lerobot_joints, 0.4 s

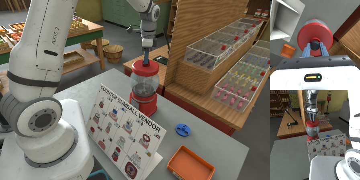R joints -27 27 98 0 55 -123, 540 245 367, 0 0 -100, 51 86 0, 32. Torso joints 599. Base. Camera 191 -361 722, 34 70 -63, 91 -42 2
{"j1.pos": -27.0, "j2.pos": 26.6, "j3.pos": 98.0, "j4.pos": 0.1, "j5.pos": 55.4, "j6.pos": -122.7, "grip.pos": 29, "t1.pos": 599.1, "forward.pos": 0.0, "left.pos": 0.0, "turn_left.pos": 0.0}

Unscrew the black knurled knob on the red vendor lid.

{"j1.pos": -27.0, "j2.pos": 26.6, "j3.pos": 98.1, "j4.pos": 0.6, "j5.pos": 55.3, "j6.pos": -166.6, "grip.pos": 0, "t1.pos": 599.1, "forward.pos": 0.1, "left.pos": 0.0, "turn_left.pos": 0.0}
